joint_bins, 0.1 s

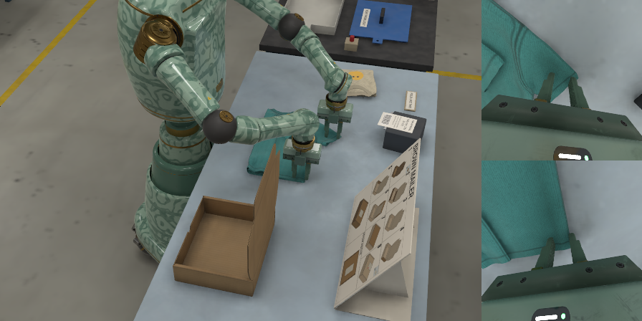R joints 69 34 -90 84 -136 87 -66, 487 -187 15, 0 1 -100, 100 8 0, 28. L joints 64 4 -73 54 87 -98 -8, 536 43 14, 0 -1 -100, 100 8 0, 29. Torso joints 359. Base. Camera 807 -1626 1366, -25 71 -66, 94 33 -1

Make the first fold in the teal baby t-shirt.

127 128 128 127 128 127 128 65 128 128 128 127 128 128 128 60 128 128 128 128
